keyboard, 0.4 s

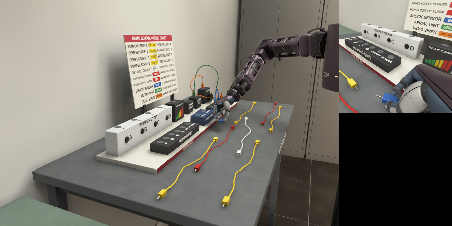R 217 343 1167, -7 83 -55, -99 0 13, 3, tips 13 27 104, 14 48 106, 5 37 54, -8 34 48, -18 34 44. Base. Camera 396, 0 26 97, 100 1 0

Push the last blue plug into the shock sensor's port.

> r56 w33 i15 q4 j2 x3
